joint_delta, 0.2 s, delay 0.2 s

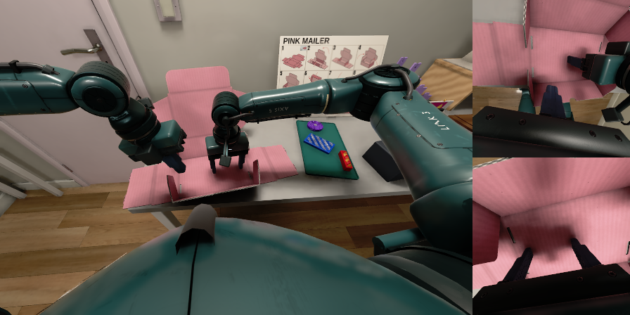R joints 90 24 -98 104 -93 80 -102, 411 -42 16, 1 3 -100, -5 100 3, 76. L joints 111 42 -106 123 106 -66 69, 359 80 109, 1 -26 -97, -14 -96 26, 0. Torso joints 294. Base. Head -10 49. Camera 104 -14 419, 64 -12 -76, -18 -98 0

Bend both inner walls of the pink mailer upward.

R545525543518560535490479 L525551472493517458450542 T499 B500500500
